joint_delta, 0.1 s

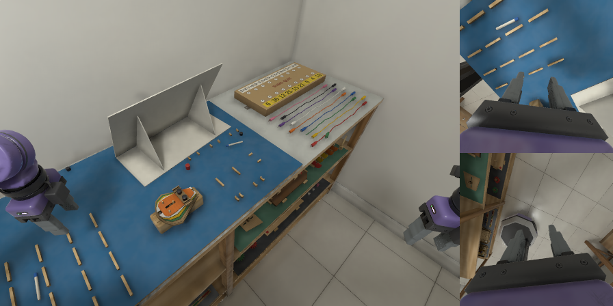R joints 146 104 45 128 39 133 -10, 357 -400 146, 0 0 -100, -17 -99 0, 50. L joints 149 105 42 128 -44 -134 -2, 357 399 146, 0 0 -100, 99 16 0, 50. Torso joints 726. Base. Camera 130 5 623, 69 4 -72, 6 -100 0

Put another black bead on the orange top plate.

R501499498499501498502500 L514471471450463548496475 B500500500
